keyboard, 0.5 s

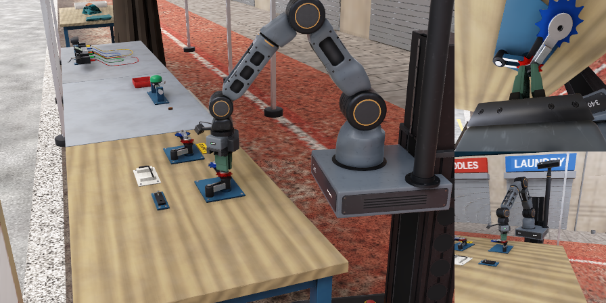R -34 616 1422, 0 100 0, 56 0 83, 8. Base. Camera 698, -1 37 93, 100 4 0

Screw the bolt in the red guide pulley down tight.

> e30 x8
